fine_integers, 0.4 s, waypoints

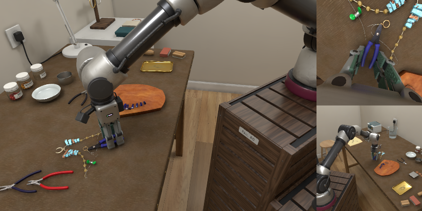R 482 595 19, 0 -1 -100, 100 -6 0, 36. Camera -24 717 520, 68 -39 -61, -53 -85 -4
48234,59534,1918,22824,21528,-143,3618

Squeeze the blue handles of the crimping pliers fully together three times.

48179,59584,1934,22825,21525,-163,3349
